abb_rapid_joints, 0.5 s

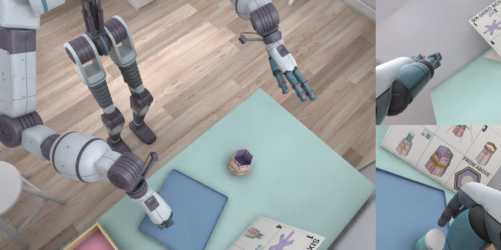R joints 24 32 -19 105 20 -74 27, 667 -280 870, 0 0 -100, 100 -4 0, 35, tips 21 20 154, 21 96 155, 9 55 93. L joints 17 54 -14 122 31 -55 32, 638 330 1026, 33 -5 -94, -93 13 -34, 35, tips 72 -128 92, 38 -177 119, 6 -190 126. Torso joints 562. Base. Camera 853 -400 1932, -31 35 -88, 68 73 6
T_ROB_R: MoveAbsJ [23.8,32.1,-18.6,105.2,20.0,-74.5,26.9], vmax, fine, tool0;
T_ROB_R: g_MoveTo 35.1;
T_ROB_R: Set_thumb [21.5,19.6,153.5];
T_ROB_R: Set_index [21.4,95.6,154.9];
T_ROB_R: Set_middle [8.7,54.7,92.8];
T_ROB_L: MoveAbsJ [17.1,54.0,-13.6,121.8,30.6,-55.4,31.5], vmax, fine, tool0;
T_ROB_L: g_MoveTo 35.4;
T_ROB_L: Set_thumb [72.1,-127.7,92.0];
T_ROB_L: Set_index [37.8,-177.1,119.0];
T_ROB_L: Set_middle [5.9,-190.0,125.8];
Set_torso [562.0];
Set_base [0.0,0.0,0.0];

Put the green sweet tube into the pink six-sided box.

T_ROB_R: MoveAbsJ [23.4,32.2,-18.5,105.9,19.8,-74.7,27.2], vmax, fine, tool0;
T_ROB_R: g_MoveTo 23.2;
T_ROB_R: Set_thumb [20.6,23.8,153.4];
T_ROB_R: Set_index [22.3,89.7,154.7];
T_ROB_R: Set_middle [7.7,54.2,93.2];
T_ROB_L: g_MoveTo 35.2;
T_ROB_L: Set_thumb [72.0,-127.7,92.1];
